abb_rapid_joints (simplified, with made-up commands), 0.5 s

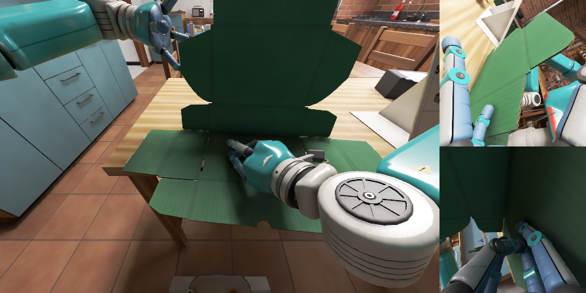R joints 57 32 -105 121 -27 -81 -26, 384 -41 795, 83 40 -38, -55 57 -61, 0, tips 0 13 113, 15 0 129, 0 17 131, -18 0 131. L joints 55 23 -27 58 121 -84 114, 524 46 966, -26 -95 -17, 20 -22 95, 126, tips 0 97 106, 83 0 119, 0 -49 124, -101 0 104. Torso joints 414. Base. Head 0 43. Camera 159 0 1012, 73 0 -68, 0 -100 0
T_ROB_R: MoveAbsJ [56.9,32.2,-105.0,121.3,-27.0,-81.2,-26.3], v10, fine, tool0;
T_ROB_R: g_MoveTo 0.0;
T_ROB_R: Set_thumb [0.0,13.2,113.3];
T_ROB_R: Set_index [14.9,0.0,129.4];
T_ROB_R: Set_middle [0.0,17.2,130.5];
T_ROB_R: Set_ring [-18.1,0.0,130.7];
T_ROB_L: MoveAbsJ [54.5,22.9,-26.6,57.5,120.5,-83.7,114.0], v10, fine, tool0;
T_ROB_L: g_MoveTo 126.1;
T_ROB_L: Set_thumb [0.0,97.0,106.0];
T_ROB_L: Set_index [82.9,0.0,118.8];
T_ROB_L: Set_middle [0.0,-49.5,123.9];
T_ROB_L: Set_ring [-100.6,0.0,104.2];
Set_torso [414.5];
Set_base [0.0,0.0,0.0];
Set_head [0.1,43.0];

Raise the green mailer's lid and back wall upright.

T_ROB_R: MoveAbsJ [56.8,32.1,-105.3,120.4,-25.9,-81.0,-26.5], v20, fine, tool0;
T_ROB_R: Set_thumb [0.0,18.2,108.2];
T_ROB_R: Set_index [21.3,0.0,131.0];
T_ROB_R: Set_middle [0.0,19.0,131.7];
T_ROB_R: Set_ring [-18.1,0.0,130.6];
T_ROB_L: MoveAbsJ [55.7,24.4,-32.0,65.0,122.3,-92.9,130.2], v150, fine, tool0;
T_ROB_L: Set_thumb [0.0,98.3,105.0];
T_ROB_L: Set_index [90.3,0.0,113.6];
T_ROB_L: Set_middle [0.0,-46.1,121.8];
T_ROB_L: Set_ring [-101.2,0.0,103.5];
Set_head [0.0,42.9];
